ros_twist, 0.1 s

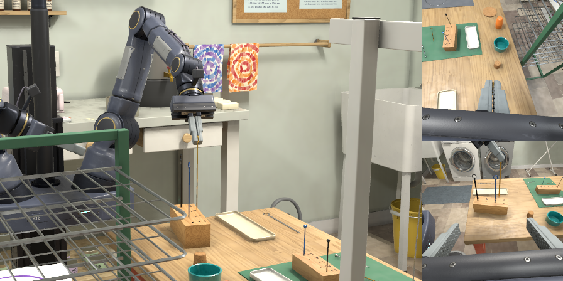R 435 -40 271, 5 89 -46, 100 -2 6, 110. L 486 269 275, 65 -17 -74, -25 -97 0, 2. Camera 2037 -489 622, -87 45 -20, 46 89 1

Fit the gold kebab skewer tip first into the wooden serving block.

right_twist: {linear: {x: -0.001, y: -0.006, z: -0.006}, angular: {x: 0.00, y: 0.00, z: 0.00}}
right_gripper: {position: 0.110}
left_twist: {linear: {x: -0.150, y: 0.003, z: -0.014}, angular: {x: 0.00, y: 0.00, z: 0.09}}
left_gripper: {position: 0.000}
